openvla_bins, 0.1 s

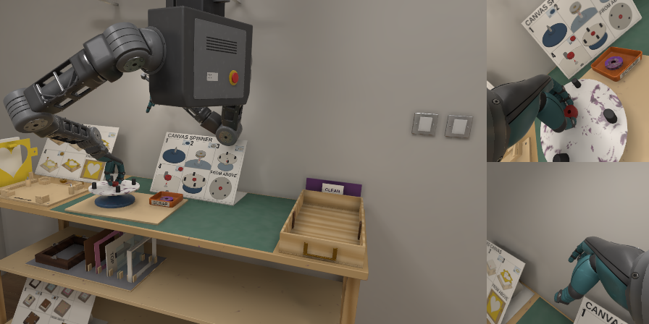R -434 -259 1631, -50 75 44, 7 -46 88, 49, tips 15 3 125, 14 90 125, 6 44 74, -10 40 66. L -534 82 1437, -5 97 23, -45 18 -88, 23, tips 15 -28 124, 24 -66 125, 6 -66 125, -10 -43 56. Base. Camera 533, 5 -97 -23

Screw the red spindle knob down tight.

128 128 128 128 128 128 130 128 128 128 128 128 128 128 128 128 128 128 128 128 128 128 126 158 135 23 128 128 128 128 128 128 128 128 128 128 128 128 128 128 128
